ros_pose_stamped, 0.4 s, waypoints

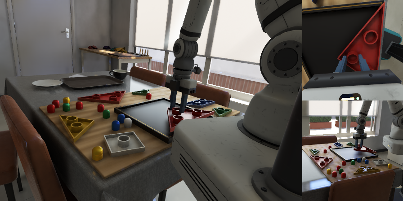R 419 57 68, 0 -1 -100, -91 -42 0, 36. Camera -200 398 321, 89 -33 -32, -32 -94 9
pose: {position: {x: 0.4194, y: 0.0573, z: 0.0679}, orientation: {x: 0.843, y: -0.538, z: 0.003, w: 0.002}}
gripper: {position: 0.0364}

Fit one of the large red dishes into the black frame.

pose: {position: {x: 0.4204, y: 0.0586, z: 0.0543}, orientation: {x: 0.843, y: -0.538, z: 0.001, w: -0.002}}
gripper: {position: 0.0254}
